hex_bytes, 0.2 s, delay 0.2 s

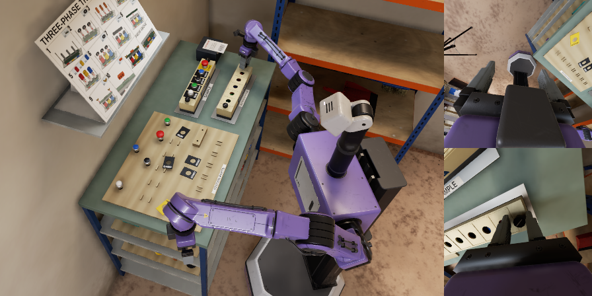R 145 1307 1471, -12 99 -1, 56 7 82, 33. L -76 1077 443, 0 100 0, -18 0 98, 94. Base. Camera 1397, 2 81 59, 100 -3 0

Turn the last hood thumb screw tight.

8028038047A384DC0ED5E800800800800800800000800800800
